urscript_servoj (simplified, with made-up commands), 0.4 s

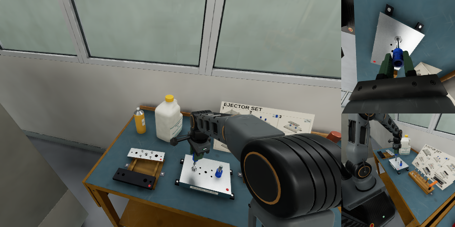R joints -20 16 107 0 57 80, 457 144 161, 0 0 -100, 87 50 0, 25. Torso joints 424. Base. Camera 26 182 687, 79 14 -59, 17 -99 0
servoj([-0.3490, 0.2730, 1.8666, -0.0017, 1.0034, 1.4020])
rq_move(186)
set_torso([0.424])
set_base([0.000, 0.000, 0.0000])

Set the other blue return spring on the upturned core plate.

servoj([-0.3477, 0.2843, 1.8878, -0.0035, 0.9637, 1.4019])
rq_move(208)
set_base([0.000, 0.000, -0.0001])
